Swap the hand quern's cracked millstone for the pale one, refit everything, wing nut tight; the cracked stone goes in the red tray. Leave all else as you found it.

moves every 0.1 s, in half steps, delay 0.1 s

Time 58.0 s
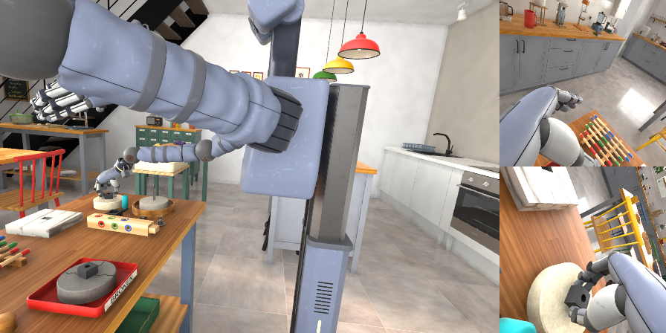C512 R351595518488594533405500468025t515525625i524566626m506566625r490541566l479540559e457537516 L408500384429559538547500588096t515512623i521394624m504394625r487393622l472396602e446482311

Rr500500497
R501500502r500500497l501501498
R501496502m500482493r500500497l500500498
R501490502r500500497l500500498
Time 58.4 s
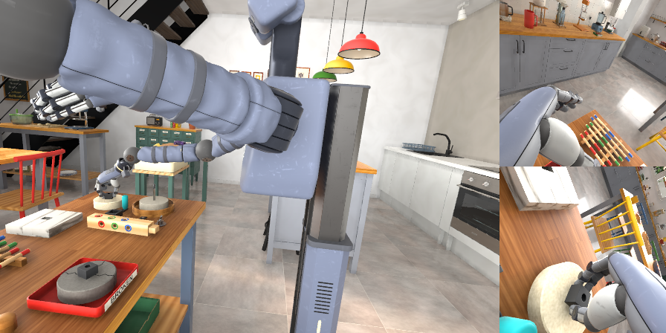C512 R351595518489594533405500468024t515527624i524566626m506566625r490540562l479540556e457537516 L408500384428559538547500588096t515512623i521394624m504394625r487393622l472396602e446482311

R501484502t503529489i498483494m499485494l500500498
R503478500r500501497l500501498
R502468499t503533487i497481494m498484493l500501498
R500456497t503536485i496479493m499482492r500501498l500501498
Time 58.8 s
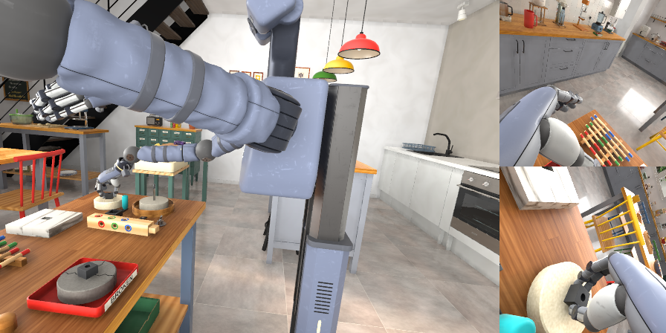C512 R351594519490594533405501468024t516527624i525566626m506566625r490541559l479540553e457537517 L407500384429559538547500588096t515512623i521394624m504394625r487393622l472396602e446482311

R500446497t503536484r500501498e503480518
R509430496501502502500l500501499e508480527
R521420494501504502500i497479492r499501499e515480536
R542420493500510500500e529486546
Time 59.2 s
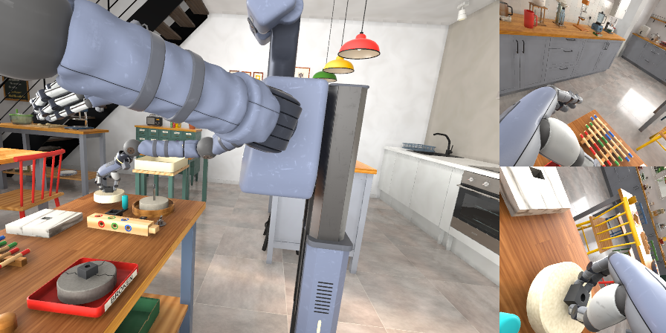C512 R352585518489594534405501469024t517527624i524566626m506566625r490542556l478541551e458534521 L407500384429559538547500588096t515512623i521394624m504394625r487393622l472396602e446482311

R565426493500514500500e540492553
R582436493500518500500e551498554
R591442491500522500500e554498552
R596448490499524498500e552496546
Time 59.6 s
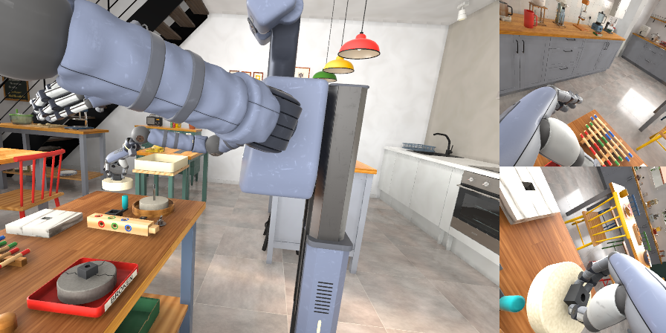C512 R364571517492593535403500478024t517527624i524566626m506566625r490542556l478542551e467533531 L407500384429559538547500588096t515512623i521394624m504394625r487393622l472396602e446482311

R596450490500522500500e549492541
R591454491500522500500t501536484r500501500e544492535
R584456492499520498500e536486531
R577460492499518498500
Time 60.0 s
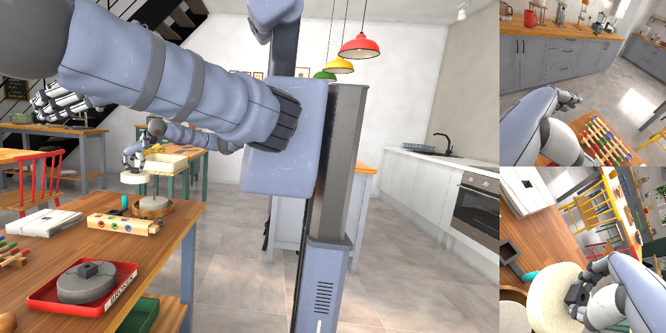C512 R384562516497594535400499494024t517527624i524566626m506566625r490542556l478542551e478532540 L407500384429559538547500588096t515512623i521394624m504394625r487393622l472396602e446482311

R568466494502516499500
R556482495502514499500
R544498495499512498500
R528514497499508498500
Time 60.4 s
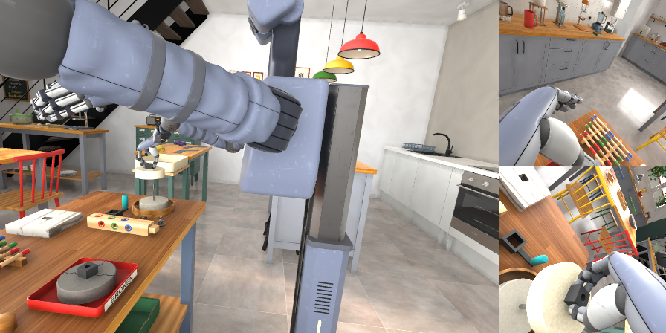C512 R398556515501594535400499506024t516527624i524566626m506566625r490543556l478542551e484530545 L407500384429559538547500588096t515512623i521394624m504394625r487393622l472396602e446482311

R513518498
R503510498
hold
R500492497
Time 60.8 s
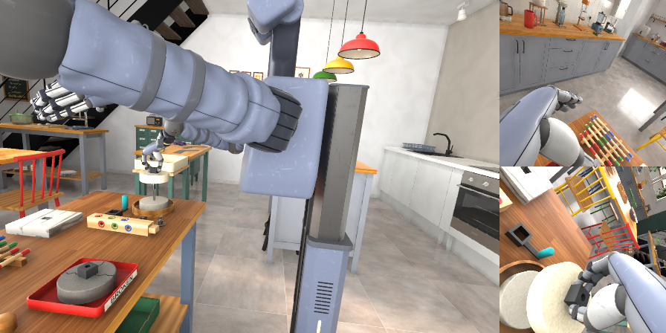C512 R402561515503594535400500509024t516527624i524566626m506566625r490543556l478542551e486531545 L407500384429559538547500588096t515512623i521394624m504394625r487393622l472396602e446482311

hold
hold
hold
hold
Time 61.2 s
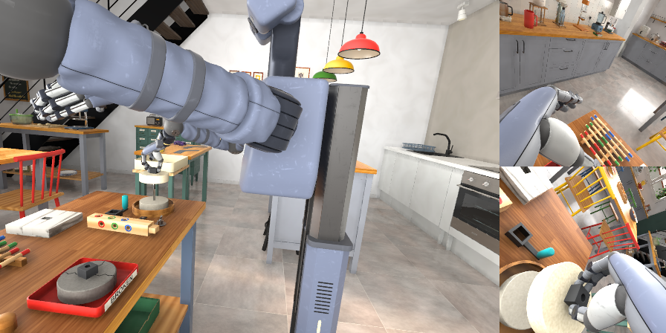C512 R402561515503594535400500509024t516527624i524566626m506566625r490543556l478542551e486531545 L407500384429559538547500588096t515512623i521394624m504394625r487393622l472396602e446482311

R502490496
Rt501536484
hold
hold
R502498496506498501500
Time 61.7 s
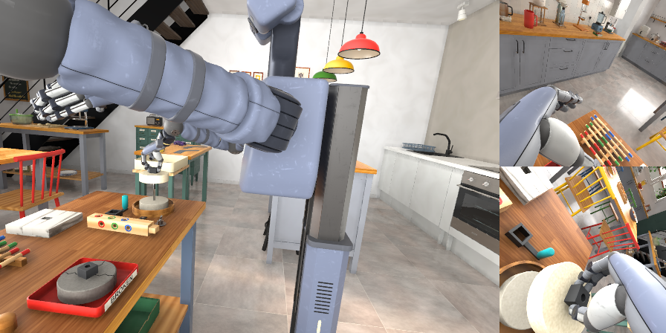C512 R402561515503594535400500509024t516527624i524566626m506566625r490543556l478542551e486531545 L407500384429559538547500588096t515512623i521394624m504394625r487393622l472396602e446482311

R502504493508494501500
R504508495507496500500
R503508498
R502508499
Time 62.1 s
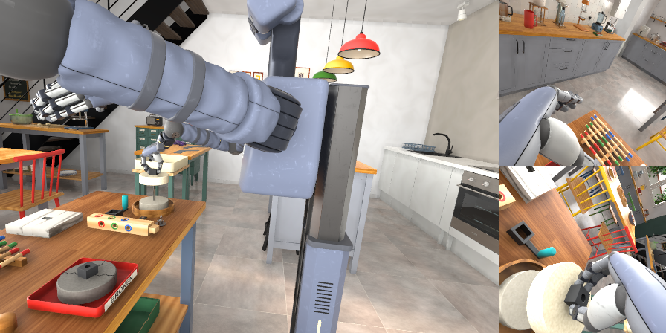C512 R402562514502592539400500507024t516527624i524566626m506566625r490543556l478542551e486532545 L407500384429559538547500588096t515512623i521394624m504394625r487393622l472396602e446482311

R500508497
R500508497
R503512498
R503520498
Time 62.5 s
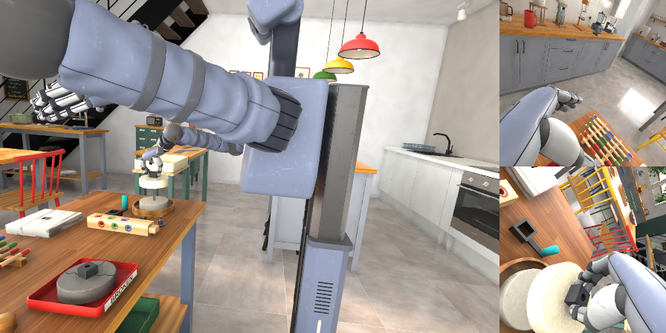C512 R402566514503592539400500507024t516527624i524566626m506566625r490543556l478542551e487533545 L407500384429559538547500588096t515512623i521394624m504394625r487393622l472396602e446482311

R503528498
R502534496
R502538499t500536485
R502538499
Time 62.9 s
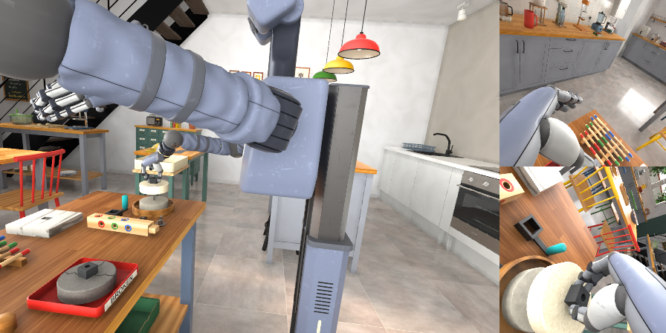C512 R402573514503592539400500507024t515527624i524566626m506566625r490543556l478542551e488535544 L407500384429559538547500588096t515512623i521394624m504394625r487393622l472396602e446482311

R503530498
R503520498
R502512496
R502504499
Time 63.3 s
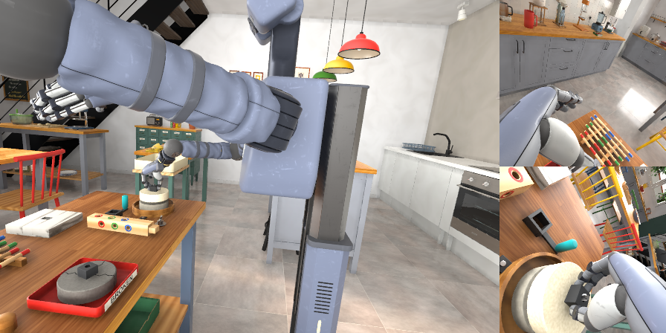C512 R402581514503592539400500507024t515527624i523566626m506566626r490543556l478542551e490538543 L407500384429559538547500588096t515512623i521394624m504394625r487393622l472396602e446482311

R502500499
hold
hold
hold
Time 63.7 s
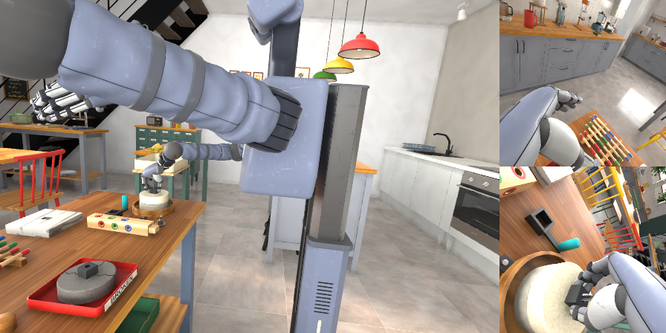C512 R402583514503592539400500507024t514527624i523566626m506566625r490543556l478542551e490539543 L407500384429559538547500588096t515512623i521394624m504394625r487393622l472396602e446482311

R502496499t500519494i499490497m500491496
Rt500501500i500500501m500499500
R502494499t500499500i500502500m500502500
R502490499t500498500i500503500m500503500
R503478498t500497499i500503499m500503499
R499464496t500493499i500507499m500507499r500499502l500499501e493484508
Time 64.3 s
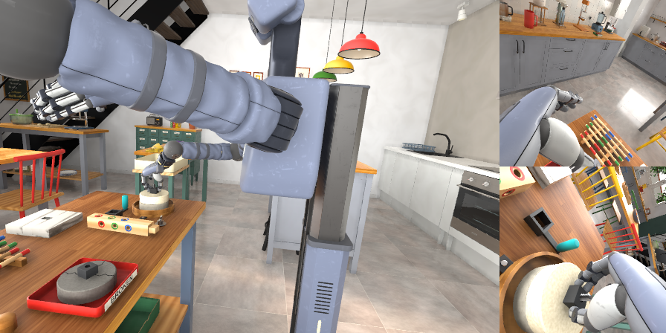C512 R402582514502592539400499507029t514524625i524568626m506568626r490543556l478542551e490539543 L408500384428559538547500588096t515512623i521394624m504394625r487393622l472396602e446482311

R487452490t500486500i500513500m500514500r500500504l501497503
R474450479t500489500i500512500m500512500r500499503l500499504
R451478462497502500500r500498506l500499503
R431512449l501499505
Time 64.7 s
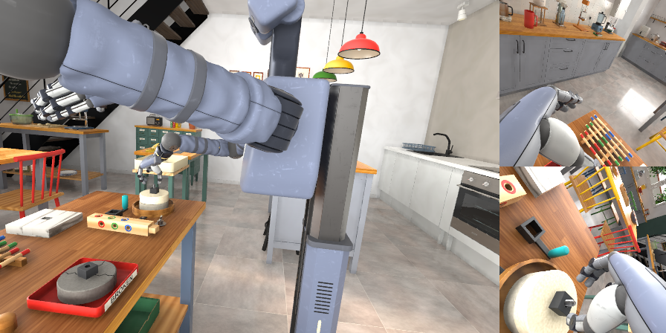C512 R399573512502592539400499507052t514513624i524580626m506580625r490542559l478540553e485536542 L408500384428559538547500588096t515512623i521394624m504394625r487393622l472396602e446482311

R426534445497502500500t501500500r500500503
R430540447r500500502l501500504
R438538451498502501500r500500502l500500502
R446534458498504501500
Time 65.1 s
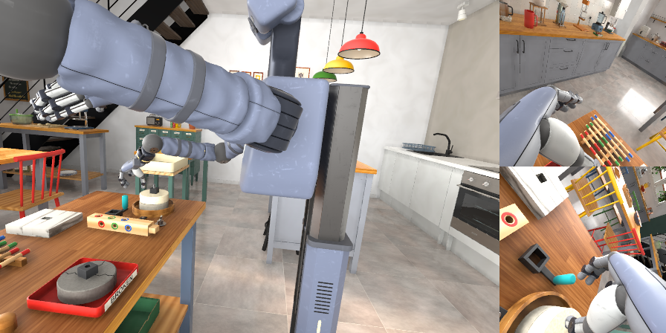C512 R384578501503593537400500509056t515511624i524582626m506583625r490541564l479539558e472541530 L407500384429559538547500588096t515512623i521394624m504394625r487393622l472396602e446482311

R453528465
R463526471498500501500r500500501
R472524479498500501500
R482520486
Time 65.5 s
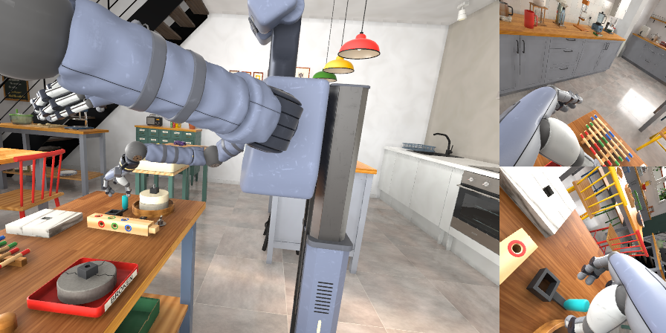C512 R374584493504593536401500510056t515511624i524582626m506583625r490540566l478539559e464544519 L407500384428559538547500588096t515512623i521394624m504394625r487393622l472396602e446482311

R491510494
hold
R500500500
hold
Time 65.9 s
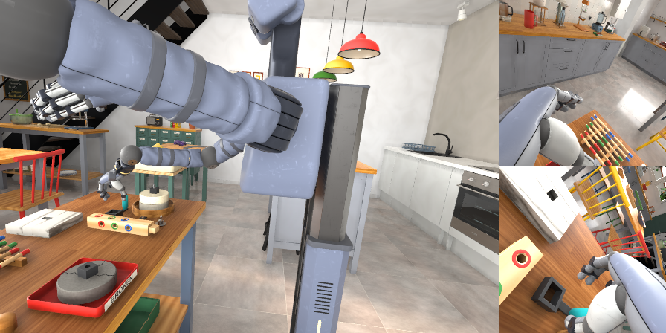C512 R372587491504593536401500511056t515511624i524582626m506583625r490540566l478539560e462544516 L408500384429559538547500588096t515512623i521394624m504394625r487393622l472396602e446482311

hold
hold
hold
R500500503
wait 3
R500516500e501500502
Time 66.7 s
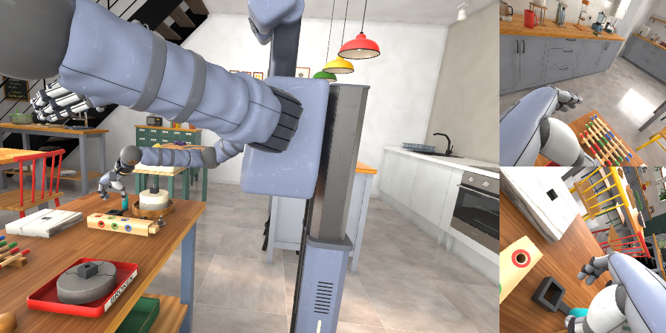C512 R372587491504593536401500510056t515511624i524582626m506583625r490540566l478539560e462544516 L408500384429559538547500588096t515512623i521394624m504394625r487393622l472396602e446482311

R498532501
R500544503
R500548503498500501500
R500546500
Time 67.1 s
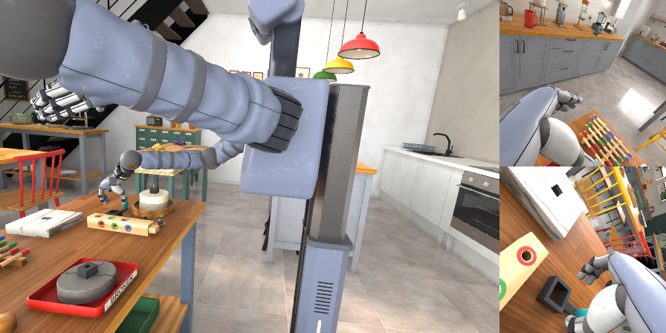C512 R371593492504593536401500511056t515511624i524582626m506583625r490540566l478539560e462545515 L408500384429559538547500588096t515512623i521394624m504394625r487393622l472396602e446482311

R499538498
R502532499500500500500
R503526500
R500514500
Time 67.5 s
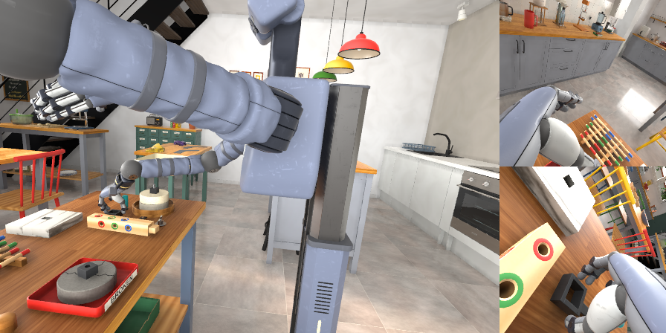C512 R371602492504594535401500511056t515511624i524582626m506583625r490540566l478539560e464548513 L408500384428559538547500588096t515512623i521394624m504394625r487393622l472396602e446482311

hold
hold
hold
Rt500505500i500495500m501495500
hold
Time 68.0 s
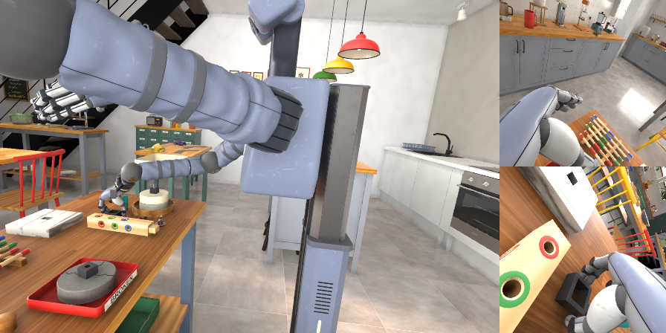C512 R371603492503594535401499511056t515512624i523582626m506583625r490540566l478539560e464549513 L408500384428559538547500588096t515512623i521394624m504394625r487393622l472396602e446482311

Rt500505500m500495500
Rt500504500i500495500m500495500
Rt500504500i501495500m500495500
Rt500499500i501495500m500495500
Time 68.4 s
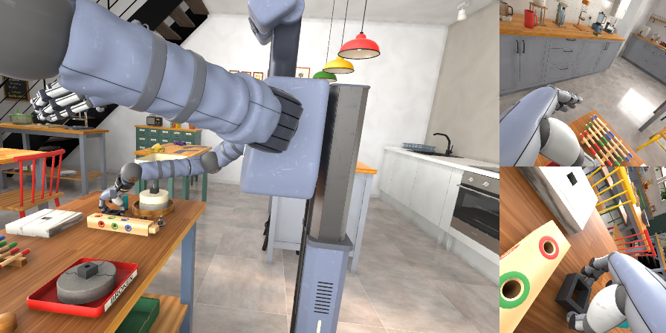C512 R371603492503594535401499511045t515517624i523578626m506576625r490540566l478539560e464549513 L408500384428559538547500588096t515512623i521394624m504394625r487393622l472396602e446482311

Ri500494500m500501500
Ri500494500m500501500
Ri500494500
Rt500506499i500496499m500497499
Rt501519497i499491498m499491498r500500498l501501498
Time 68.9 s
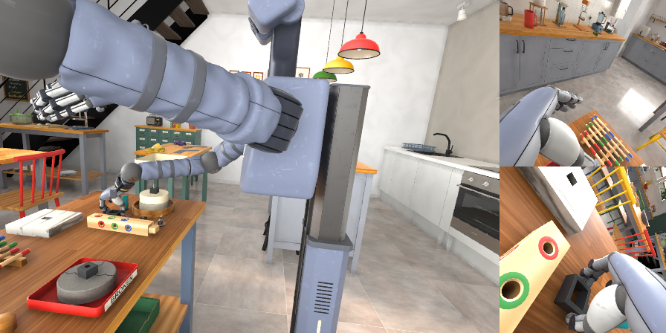C512 R371603492503594535401499511045t515515624i524574626m507576625r490540566l478539560e464549513 L408500384428559538547500588096t515512623i521394624m504394625r487393622l472396602e446482311

Rt502530493i499486496m499486496r500500497
R501498502t502532492i498483496m499486496l501500497
R501490502t502531491i498482495m500485495r500500497l501500497
R501478502r500500497
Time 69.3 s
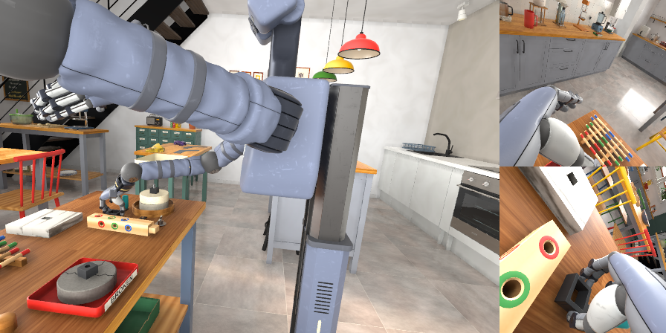C512 R371603492503594535401500511040t515518624i523573625m506574625r490540563l479539557e464549513 L408500384429559538547500588096t515512623i521394624m504394625r487393622l472396602e446482311

R500464500t502524495i499486497m500488497l500500498
R501450502t501522495i499487497m500489497r500500497l500500498
R506436505t502525494i499486497m499488496l500500498e498476524
R521426514501500502500t501524494i499487497m499489496r500501497l500501498
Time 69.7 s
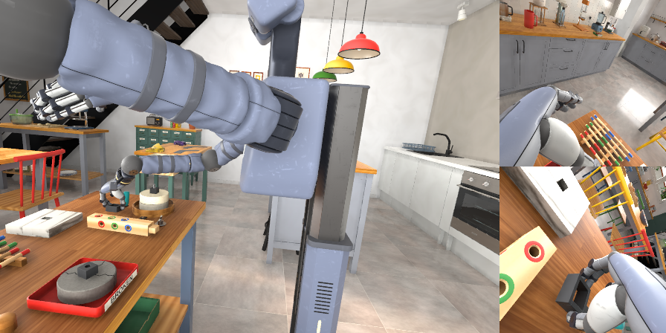C512 R372595492503594535401500511040t515518624i524573625m507573625r490540560l479540554e463547515 L407500384429559538547500588096t515512623i521394624m504394625r487393622l472396602e446482311

R538420531500500503500t502527493i499485497m499487496l500501498
R557426545500498503500t502530492i498484496m500486495r500501498
R568438557501498504500t502532491i498483496m500485495r500501498l500501499
R572446559501498504500l500501499
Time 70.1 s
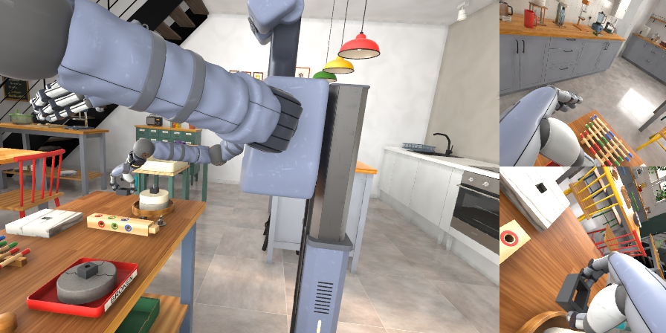C512 R381579499501594535401497510040t515518624i524573625m506573625r490541557l479541552e468542525 L407500384429559538547500588096t515512623i521394624m504394625r487393622l472396602e446482311

R571450557501498504500r500501499
R567454552501498504500
R561460547500498503500e562464556
R551472541500500503500e555464546
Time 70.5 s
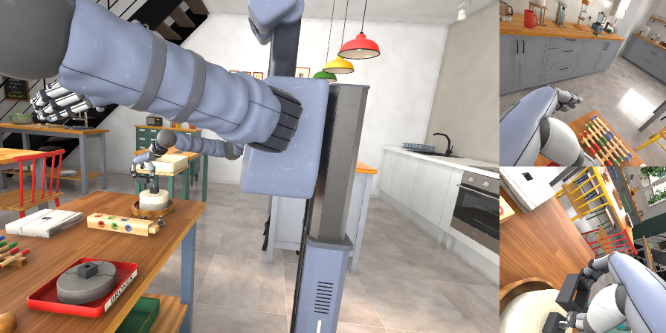C512 R395569511496594535401493508040t515518624i524573625m507573625r490542556l478541551e483538540 L407500384429559538547500588096t515512623i521394624m504394625r487393622l472396602e446482311

R544488535500500503500
R531508524
R515522514
R505522504
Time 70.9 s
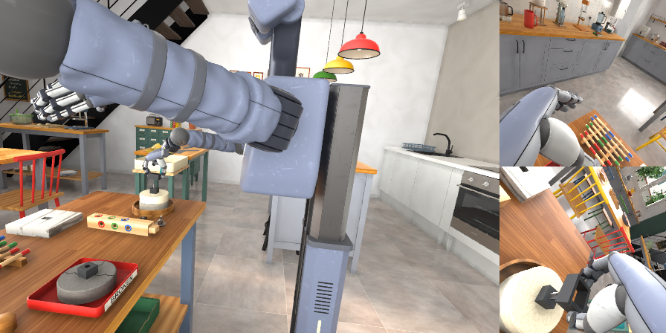C512 R403568518494594534401491508040t515518624i524573625m507573625r490542556l478541551e494532548 L408500384429559538547500588096t515512623i521394624m504394625r487393622l472396602e446482311

hold
hold
hold
R500506497507500502500
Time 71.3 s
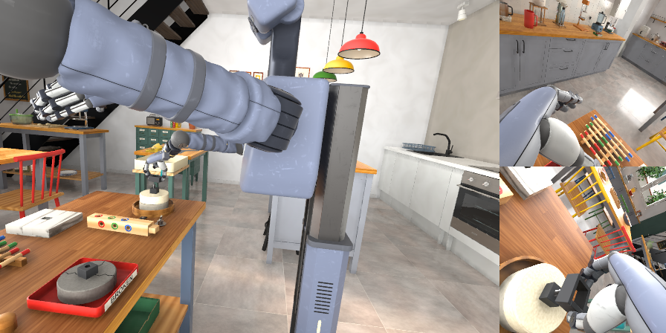C512 R403571518495594534401492508040t515518624i524573625m507573625r490542556l478541551e495532548 L407500384429559538547500588096t515512623i521394624m504394625r487393622l472396602e446482311

R499516496512502503500
R499522496
R499522498
R500520500
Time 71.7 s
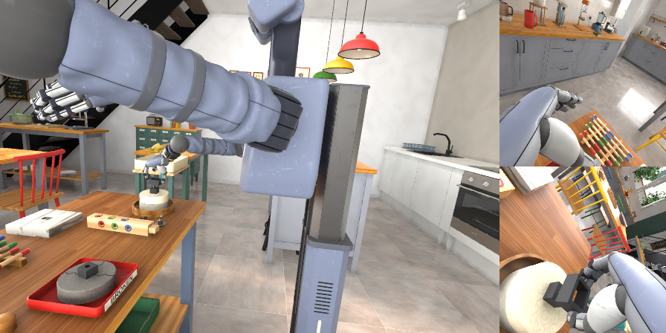C512 R403574518494592539401490508040t515518624i524573625m507573625r490542556l478541551e494534547 L407500384429559538547500588096t515512623i521394624m504394625r487393622l472396602e446482311

R502516499
R502510499
R500506500
R499502498
